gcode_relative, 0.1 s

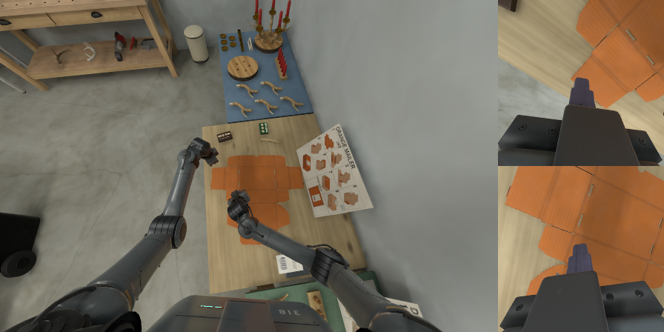R 392 62 106, 50 6 -86, 53 -81 25, 0. L 564 213 112, 10 -10 -99, -81 -59 -2, 0. Base. Camera 216 3 965, 36 2 -93, 6 -100 0

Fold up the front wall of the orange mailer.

T1 G91 G1 X0.0 Y0.0 Z0.0 A0.0 B0.0 C0.0 S0.3
M100 (base) 5.7 18.7 -3.4
